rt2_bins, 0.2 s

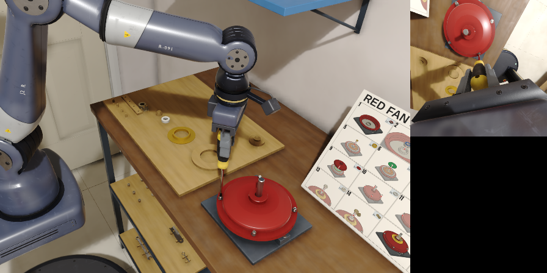R 448 -281 216, 0 1 -100, -79 -61 -1, 31. Base. Camera 52 -738 715, 46 63 -62, 82 -57 3

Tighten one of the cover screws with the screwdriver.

0 126 127 128 128 128 37 205 128 128 128
